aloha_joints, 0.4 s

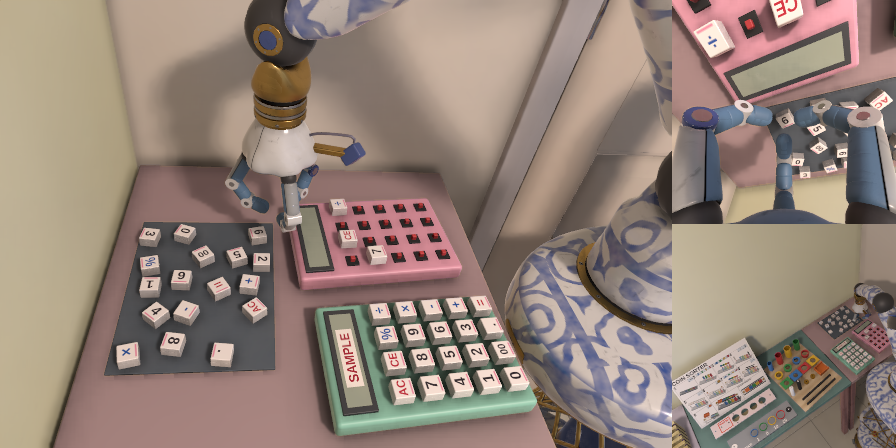R joints 1 34 -19 95 13 54 -69, 532 -125 57, -2 0 -100, 71 70 -2, 26, tips 0 -22 133, 18 10 132, -18 10 132. Torso joints 516. Base. Camera 561 385 505, -16 -73 -67, -99 11 11
[0.012, 0.601, -0.334, 1.652, 0.220, 0.944, -1.201, 0.18, 0.000, -0.022, 0.133, 0.018, 0.010, 0.132, -0.018, 0.010, 0.132, 0.516, 0.000, 0.000, 0.000]

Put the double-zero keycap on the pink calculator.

[0.013, 0.785, -0.245, 1.321, 0.197, 1.070, -1.284, 0.22, 0.000, -0.024, 0.132, 0.020, 0.012, 0.132, -0.021, 0.012, 0.132, 0.516, 0.000, 0.000, 0.000]
